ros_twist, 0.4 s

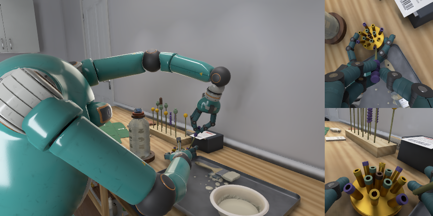R 478 217 35, 26 94 -22, 96 -23 14, 101, tips 0 -54 145, 12 76 146, -12 52 146. L 534 124 169, -19 35 -92, 97 -9 -23, 1, tips 0 8 145, 12 -11 146, -12 -8 146. Base. Camera 211 -711 447, 20 96 -21, 98 -21 -3

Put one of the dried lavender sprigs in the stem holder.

right_twist: {linear: {x: 0.000, y: 0.000, z: 0.000}, angular: {x: 0.00, y: 0.00, z: 0.00}}
right_gripper: {position: 0.073}
right_thumb: {thumb_x: 0.000, thumb_y: 0.044, thumb_z: 0.001}
right_index: {index_x: 0.000, index_y: 0.000, index_z: 0.000}
right_middle: {middle_x: 0.000, middle_y: -0.055, middle_z: 0.000}
left_twist: {linear: {x: 0.000, y: 0.000, z: 0.000}, angular: {x: 0.00, y: 0.00, z: 0.00}}
left_gripper: {position: 0.000}
left_thumb: {thumb_x: 0.000, thumb_y: 0.000, thumb_z: 0.000}
left_index: {index_x: 0.000, index_y: 0.000, index_z: 0.000}
left_middle: {middle_x: 0.000, middle_y: 0.000, middle_z: 0.000}
cmd_vel: {linear: {x: 0.000, y: 0.000}, angular: {z: 0.000}}
